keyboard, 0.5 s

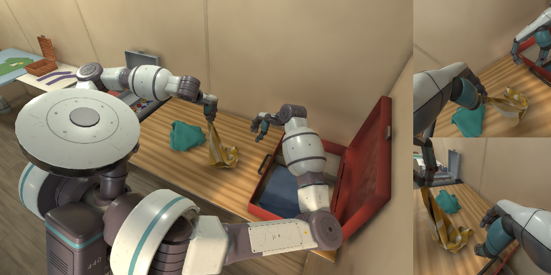R 214 770 855, -37 93 -4, -10 0 99, 49, tips 21 23 153, 30 93 154, 6 93 154. L -13 685 888, 1 100 0, -51 0 -86, 0, tips 23 -53 152, 30 -68 156, 5 -61 153. Base. Camera 1006, -3 67 74, 100 4 0

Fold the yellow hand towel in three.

R> d3 r12 w9 i1 e6 j7 z2 middle 0 1 0 L> d3 r54 w26
